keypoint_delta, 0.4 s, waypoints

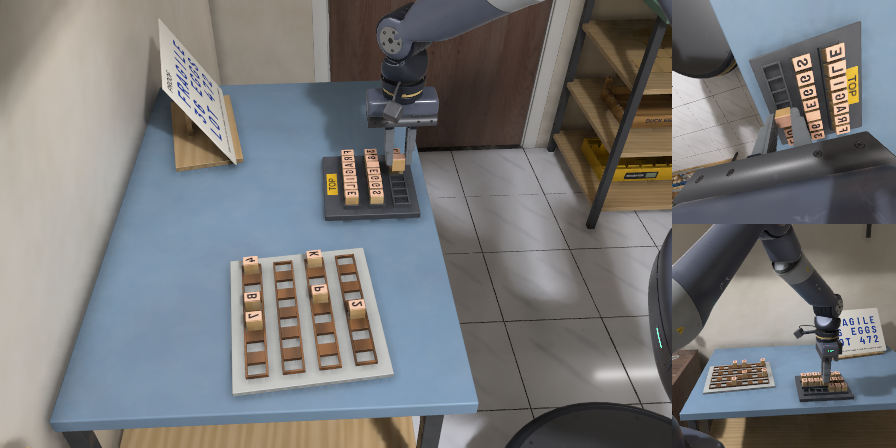R 100 628 873, 1 100 -1, -100 1 -4, 21. Camera 698, -1 67 75, 100 1 0

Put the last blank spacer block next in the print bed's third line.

R500510500491500499510500500
